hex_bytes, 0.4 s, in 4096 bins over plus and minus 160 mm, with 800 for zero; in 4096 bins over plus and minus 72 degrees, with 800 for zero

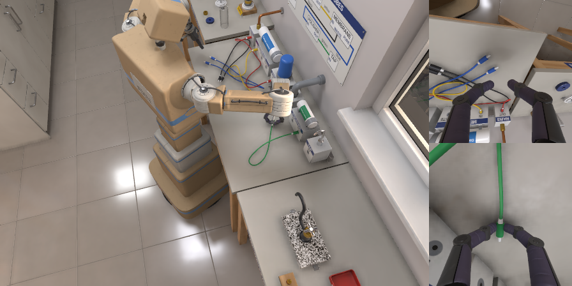R 232 1313 923, 3 100 6, -95 1 30, 9, tips 0 -14 145, 0 12 145. L -156 1197 1429, 30 92 24, -41 -10 91, 23, tips 0 21 146, 0 -19 146. Base. Camera 1328, -5 85 52, 100 6 0

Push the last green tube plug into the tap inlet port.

800800800800800800FFF8008C07598007196FF7FC7FD801800800800CF4800800800800800800800800800
